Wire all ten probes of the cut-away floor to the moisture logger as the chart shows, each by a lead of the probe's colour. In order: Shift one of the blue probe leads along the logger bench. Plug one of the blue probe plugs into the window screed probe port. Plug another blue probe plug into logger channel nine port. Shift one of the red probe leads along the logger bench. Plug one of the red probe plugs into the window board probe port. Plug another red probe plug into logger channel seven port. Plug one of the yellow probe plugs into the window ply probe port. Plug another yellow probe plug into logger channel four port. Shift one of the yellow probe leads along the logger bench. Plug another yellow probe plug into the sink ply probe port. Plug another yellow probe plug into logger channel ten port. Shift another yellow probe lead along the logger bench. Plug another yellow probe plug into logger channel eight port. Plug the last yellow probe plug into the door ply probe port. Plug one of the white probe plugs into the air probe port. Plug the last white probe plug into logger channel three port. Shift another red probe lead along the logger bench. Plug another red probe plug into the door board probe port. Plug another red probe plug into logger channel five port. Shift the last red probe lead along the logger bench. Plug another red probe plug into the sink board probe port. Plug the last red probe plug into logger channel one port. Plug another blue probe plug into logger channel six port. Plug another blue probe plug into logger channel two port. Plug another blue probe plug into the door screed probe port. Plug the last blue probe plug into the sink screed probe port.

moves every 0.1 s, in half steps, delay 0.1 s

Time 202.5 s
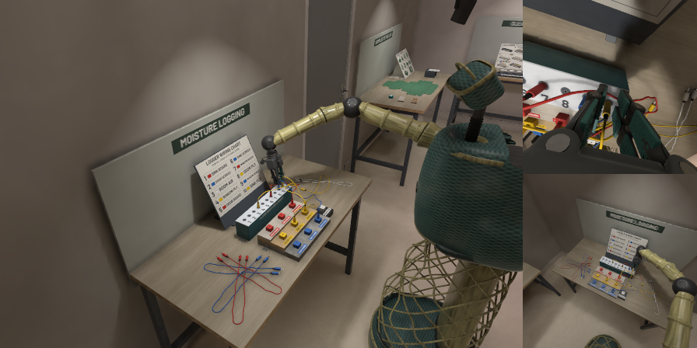C531 R513758658521597485558499581021e613660677

R500500498
hold
hold
hold
hold
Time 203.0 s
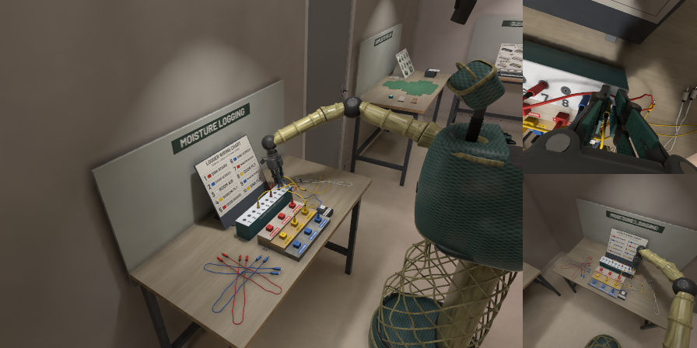C531 R513758658521597485558499581012e613660677

hold
hold
hold
R500508498
R500514498
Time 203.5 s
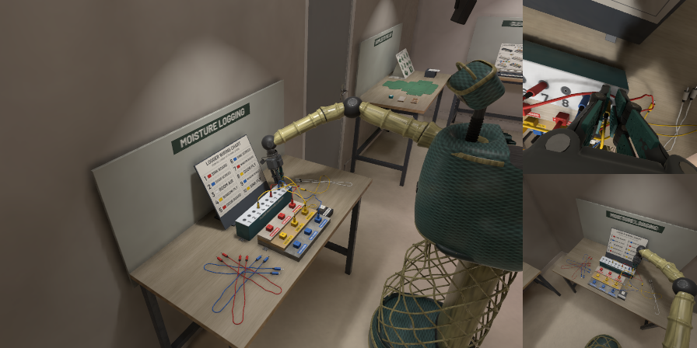C531 R513758658521597486558499581012e613660677

R500520498
R500522498
hold
hold
hold
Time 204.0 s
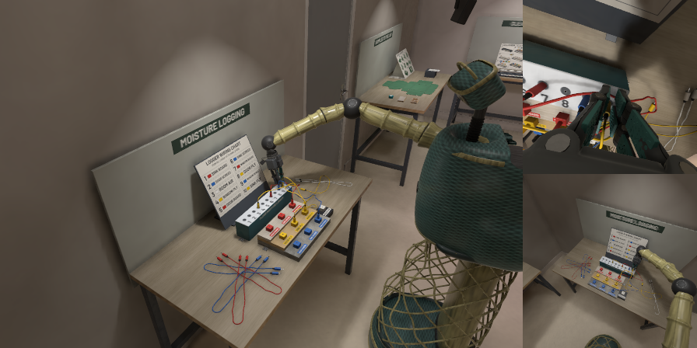C531 R513758658522596485558500581012e612661677

R500510500
R500500500
R500498500
R500498500501500502515
hold
R500498498500500500500
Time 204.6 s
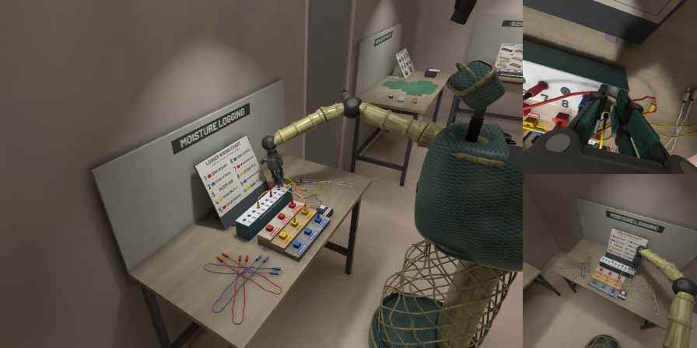C531 R513758658521597486558500581027e613660678

hold
R500496500
R499478504
R499452506
R503424513497500495500
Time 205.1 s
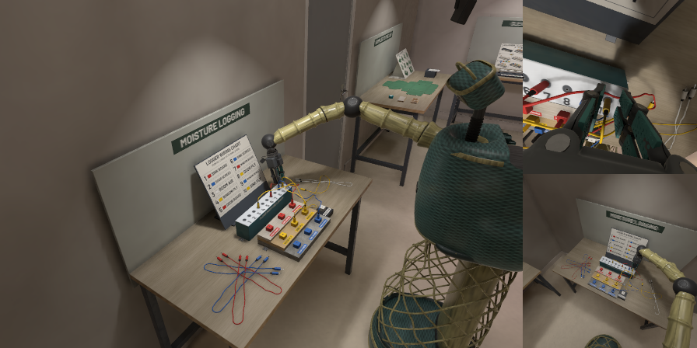C531 R513753658521597485558500581027e614657678

R511408523492498490500
R530414536491498486500
R550430549491498486525
R566450557493498488500
R577470564494498490500
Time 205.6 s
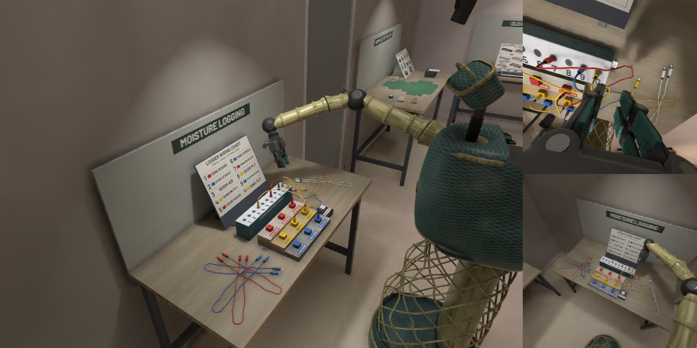C531 R523733669531593479557499582043e622650685

R580482567496498493500
R582490569497498495500
R582494569499496498500
R584498568500496500500
R584500568503496503500
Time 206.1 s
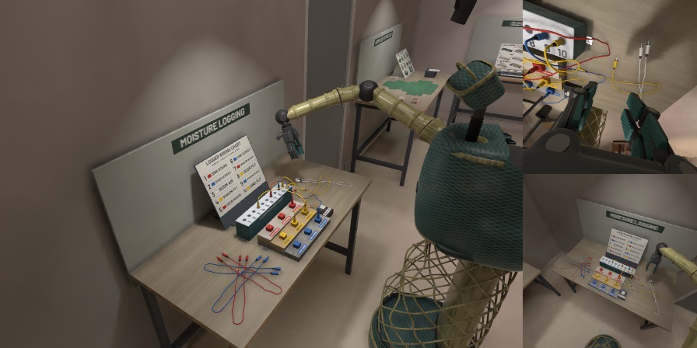C531 R545730687534592478554500584052e642644701

R583506565505496505500
R581516565506496508500
R578528562508496510500
R574544559509496514500
R569556554510494519500
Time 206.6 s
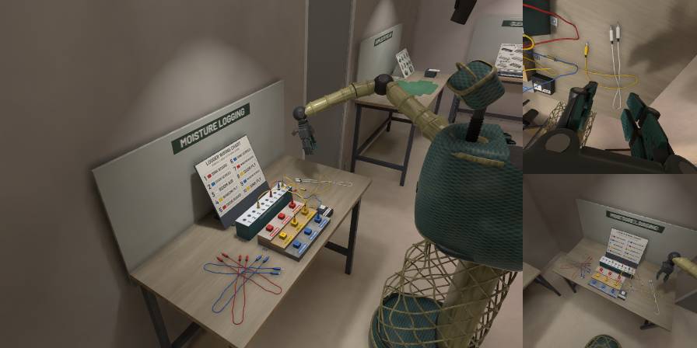C531 R567736704525596485551500586052e667642715

R562566548513494522500
R554574542515494524500
R549584535516494529500
R542588529515494530500
R536584521515496530500
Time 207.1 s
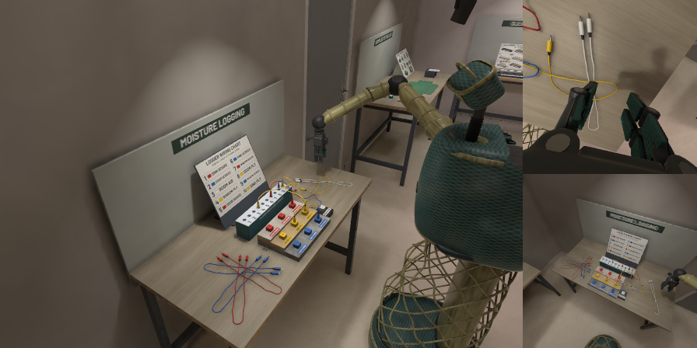C531 R583758715502600500546500589052e690649725

R529576515515496530500
R520558509512496526500
R514540503509496521500
R506522501
hold
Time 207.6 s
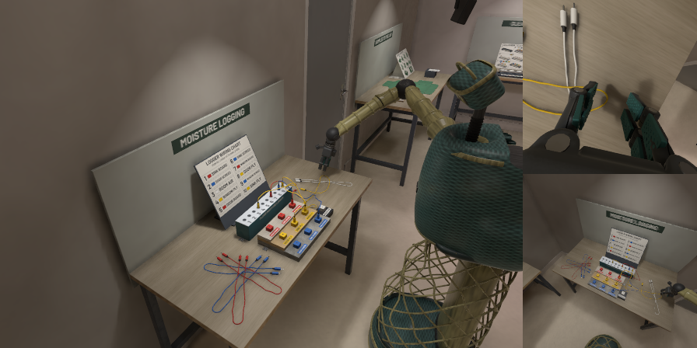C531 R588772718482598509543500590052e701655729

hold
R500498498
hold
hold
R500498498
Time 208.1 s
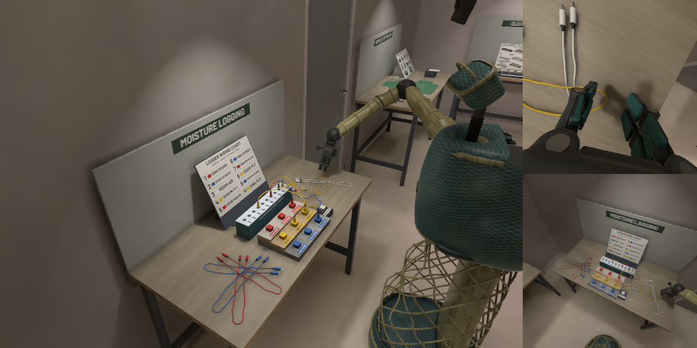C531 R588772718482598509543500590052e701655729

hold
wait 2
R500510498500506500465
R500520498500514500500
R500522498500520500500
R500520498500522502500
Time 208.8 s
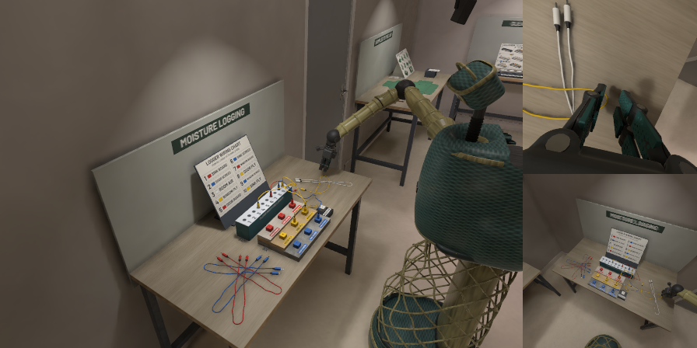C531 R588776718483598511551500586017e699656728

R501522496500522502500
R501526496500522500500
R500528498500514500500
R500528498
R500522498
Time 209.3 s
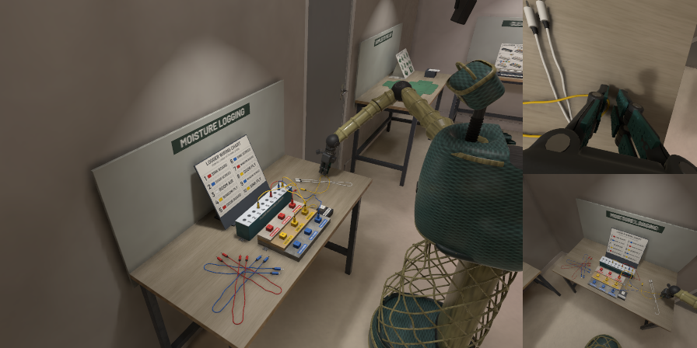C531 R588783717484598513563500577017e695658728

R500514500
hold
hold
R500500498502500500483
hold
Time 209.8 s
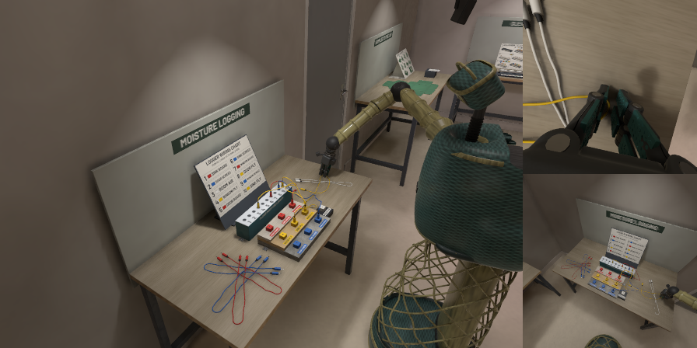C531 R588785718484598513563500577011e694658728

R499498498500500500500
hold
hold
hold
R498480493
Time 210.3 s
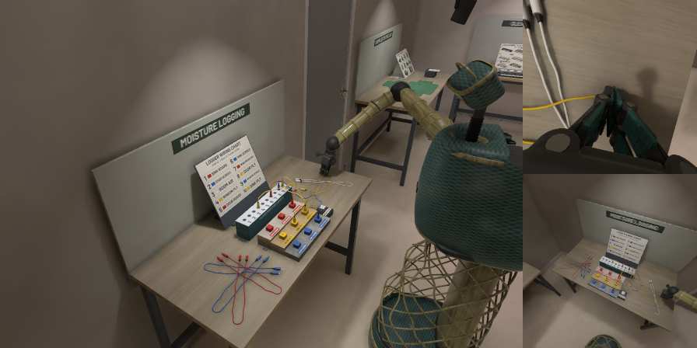C531 R588785717484598513563500577003e694658728

R495456488
R494428484499500498500
R493410486
R494402490499500496500
R497400495497500495500
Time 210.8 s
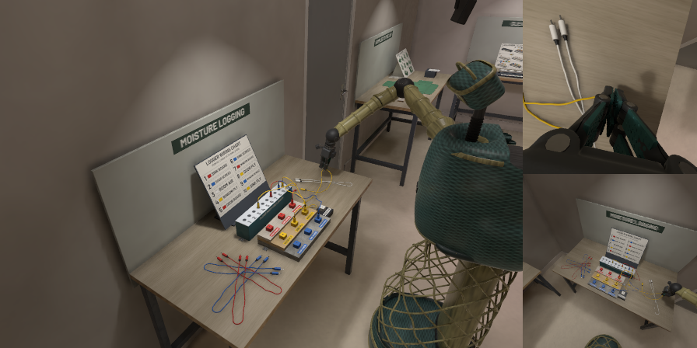C531 R587766715485598513563500577003e699650727

R497400495496500493500
R496400493494500492500
R494400490494500490500
R492400490492500490500
R491400487493500488500
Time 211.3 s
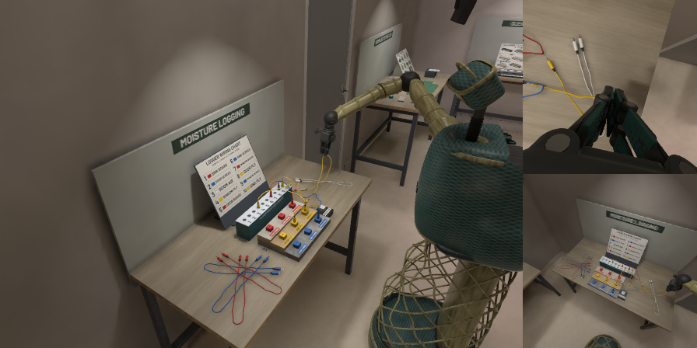C531 R585739713491599507563500577003e703641724

R488404483491500487500
R483412475491500487500
R483422469493500488500
R481436467494500490500
R479448466494500492500
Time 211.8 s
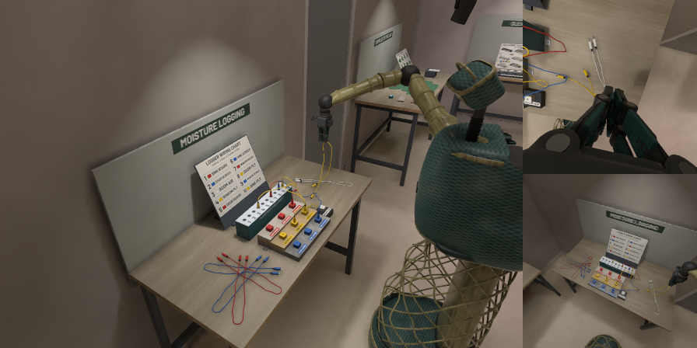C531 R581716707501600500564500577003e697631719

R480460464494500492500
R480464464496500493500
R480464462495500495500
R482464463495500495500
R480464464495500495500
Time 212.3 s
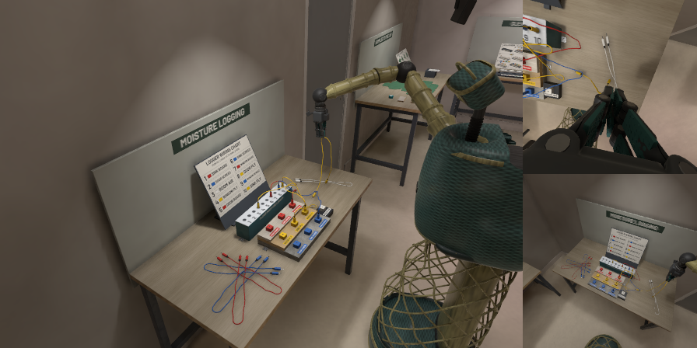C531 R575706697507600495564500577003e689626715

R480466464494500492500
R483462469494500492500
R486456474494500492500
R492448484492500490500e478492489
R498442493491498487500
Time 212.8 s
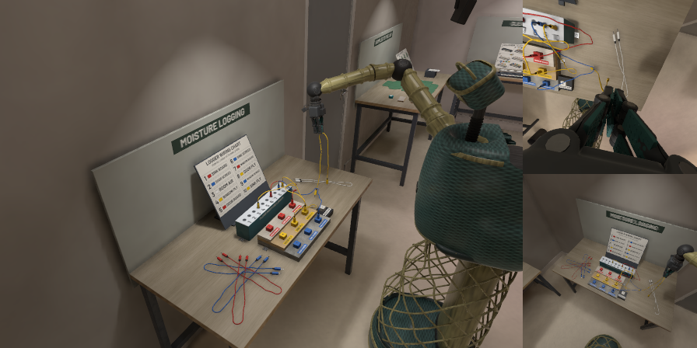C531 R571694690514598489564500577003e682622711

R498438500489498487500
R498438500489500485500
R498448500491500486500
R498464500492500490500
R500480500
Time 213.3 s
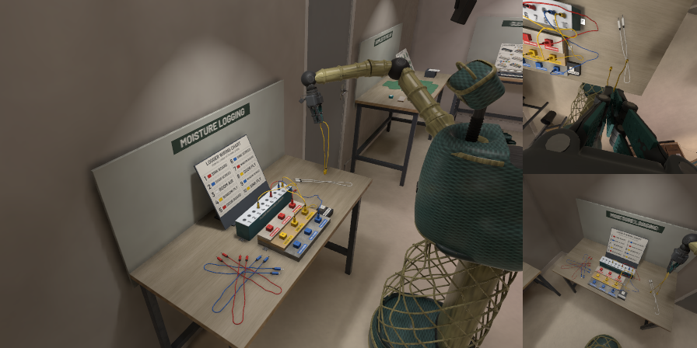C531 R570680690525595479563500577003e676619707

R500494500
hold
hold
hold
hold
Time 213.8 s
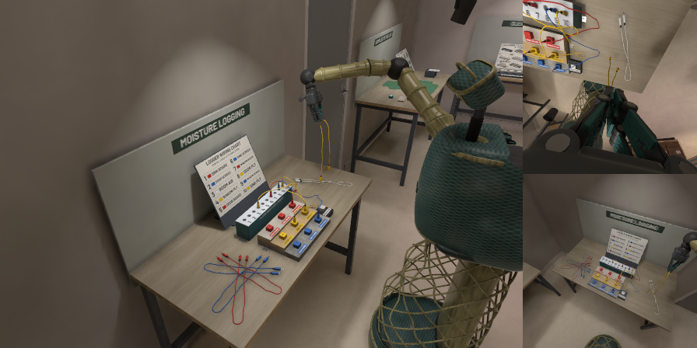C531 R570679690526594479563500577003e676619707

hold
hold
hold
hold
hold
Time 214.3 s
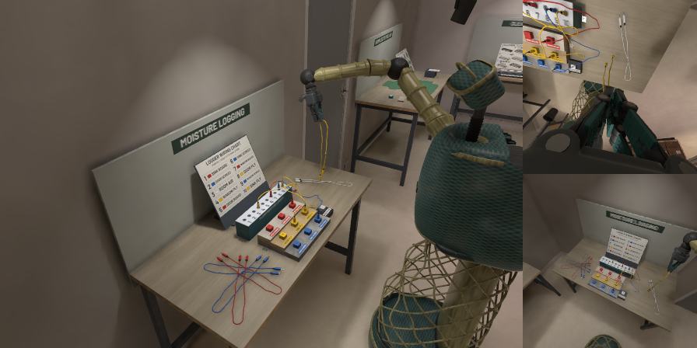C531 R570679690526594479563500577003e676619707

hold
hold
hold
hold
hold
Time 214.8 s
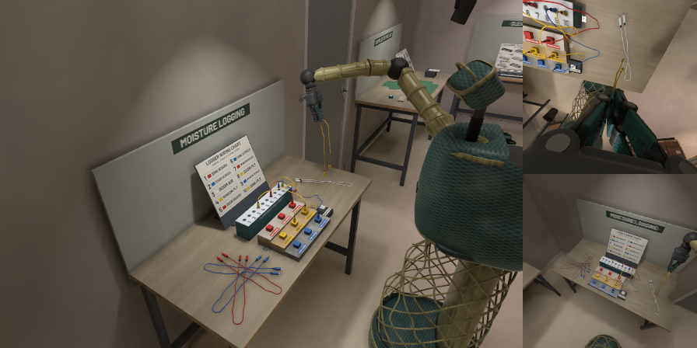C531 R570679690526594479563500577003e676619707

hold
hold
hold
hold
hold
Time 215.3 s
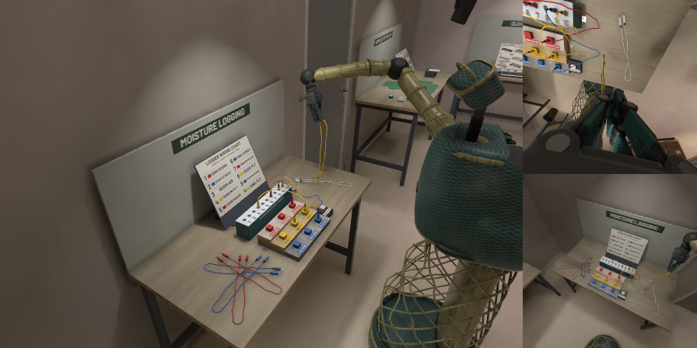C531 R570679690526594479563500577003e676619707

hold
hold
hold
hold
hold
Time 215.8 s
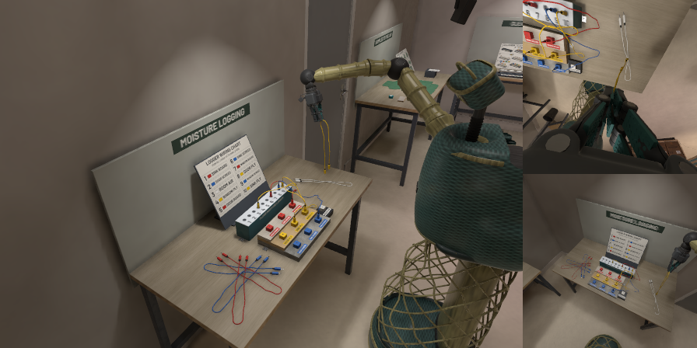C531 R570679690526594479563500577003e676619707

hold
hold
hold
hold
hold
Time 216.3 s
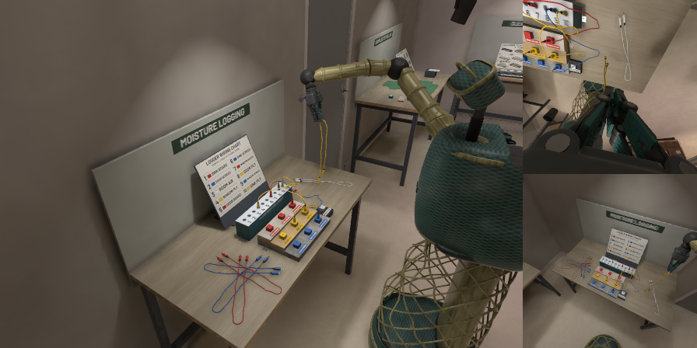C531 R570679690526594479563500577003e676619707

hold
hold
hold
hold
hold
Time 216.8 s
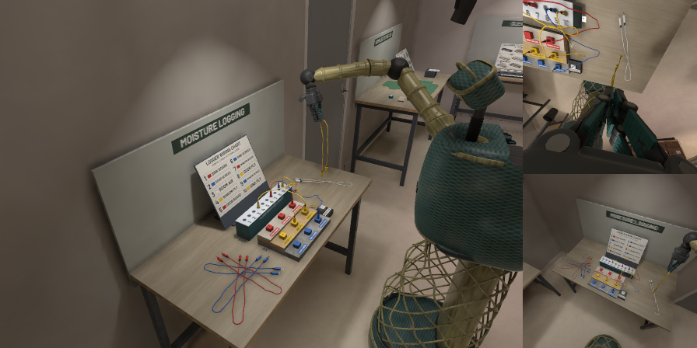C531 R570679690526594479563500577003e676619707

hold
hold
hold
hold
hold
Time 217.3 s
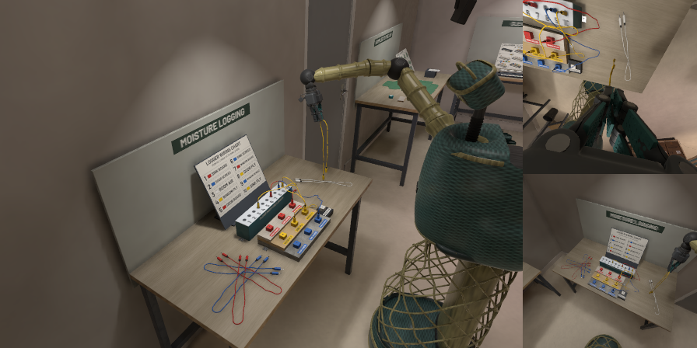C531 R570679690526594479563500577003e676619707

hold
hold
hold
hold
hold
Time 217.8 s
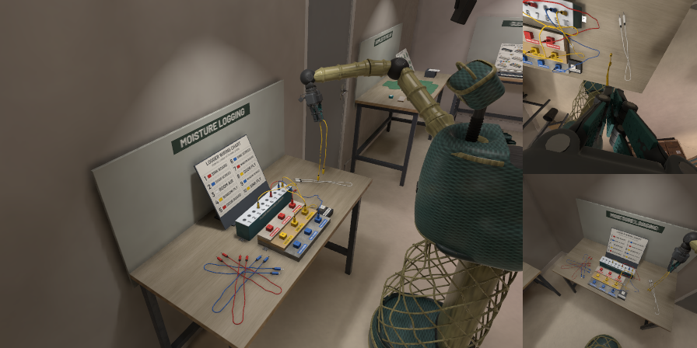C531 R570679690526594479563500577003e676619707

hold
hold
hold
hold
hold
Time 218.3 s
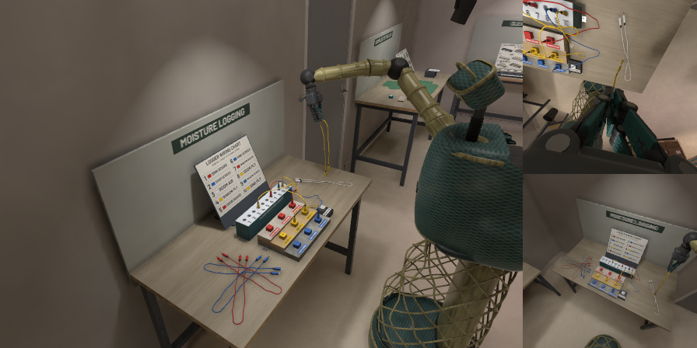C531 R570679690526594479563500577003e676619707

hold
hold
hold
hold
hold
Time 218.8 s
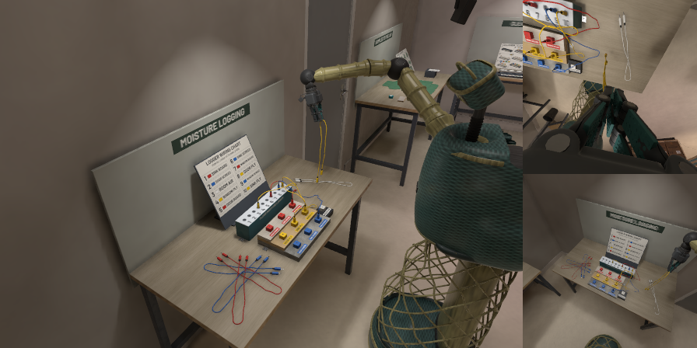C531 R570679690526594479563500577003e676619707

hold
hold
hold
hold
hold
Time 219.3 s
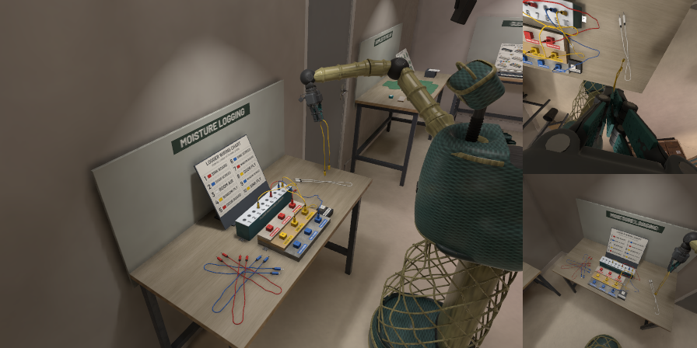C531 R570679690526594479563500577003e676619707

hold
R495498511501494502500
R490496522505486505500
R490498526504484507500
R488498526504484507500
